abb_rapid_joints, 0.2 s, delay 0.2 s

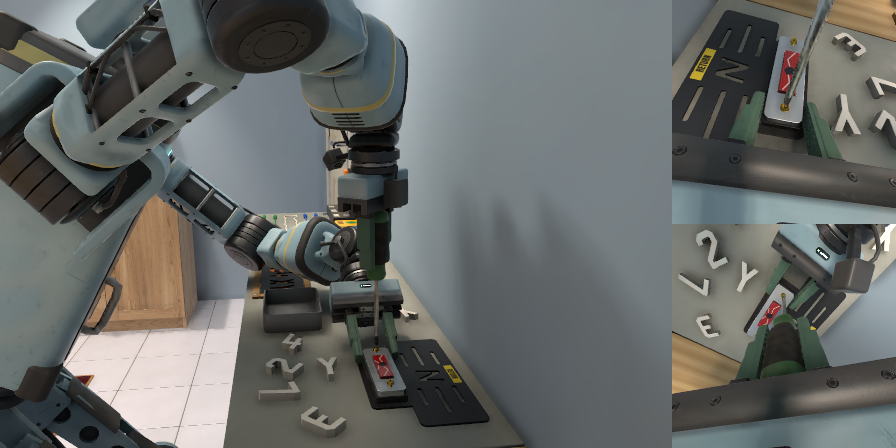R joints -20 138 52 116 -67 69 109, 455 -213 165, 2 1 -100, 75 66 2, 29. L joints 75 1 -62 80 -103 52 -43, 457 -212 20, -9 -86 -50, -99 10 -1, 42. Torso joints 377. Base. Camera 235 -927 381, 22 95 -22, 97 -23 -1
T_ROB_R: MoveAbsJ [-20.5,138.1,51.7,116.3,-67.2,69.5,109.4], vmax, fine, tool0;
T_ROB_R: g_MoveTo 28.9;
T_ROB_L: MoveAbsJ [74.6,0.7,-62.1,80.2,-102.9,52.3,-43.3], vmax, fine, tool0;
T_ROB_L: g_MoveTo 41.6;
Set_torso [377.2];
Set_base [0.0,0.0,0.0];

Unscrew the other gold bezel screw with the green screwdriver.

T_ROB_R: MoveAbsJ [-20.7,139.2,49.5,116.3,-67.5,67.3,136.1], vmax, fine, tool0;
T_ROB_R: g_MoveTo 0.0;
T_ROB_L: MoveAbsJ [74.4,0.6,-62.2,79.8,-102.8,52.2,-43.7], vmax, fine, tool0;
T_ROB_L: g_MoveTo 30.3;
Set_torso [378.9];
Set_base [-0.1,-0.1,0.0];
